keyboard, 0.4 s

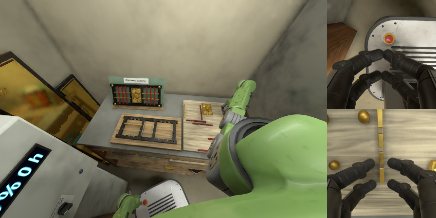R 492 670 517, 0 100 0, -99 0 11, 17, tips 18 -16 146, 18 17 147, -18 17 146, -18 -16 146. L -195 1005 -20, 0 100 0, 92 0 38, 0, tips 18 9 146, 18 -4 146, -18 -6 146, -18 7 146. Base. Head -22 50. Camera 1498, 0 77 64, 100 0 0

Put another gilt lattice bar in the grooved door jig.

R> a1 f24 s1 x1 index 0 -2 0 middle 0 -1 0 ring 0 1 0
